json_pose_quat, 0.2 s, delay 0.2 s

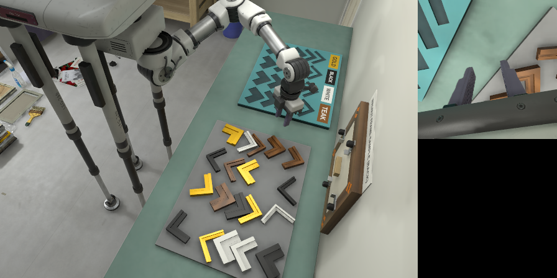R 705 64 72, 0 0 -100, 74 -68 0, 41. Base. Camera 721 -730 896, -22 58 -79, 93 36 0
{"arm": {"position": [0.705, 0.064, 0.072], "rotation": [0.001, -0.916, -0.401, -0.001], "gripper": 0.041}, "base": [0.000, 0.000, 0.000]}

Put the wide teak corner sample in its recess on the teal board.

{"arm": {"position": [0.710, -0.026, 0.066], "rotation": [0.001, -0.914, -0.407, -0.001]}}
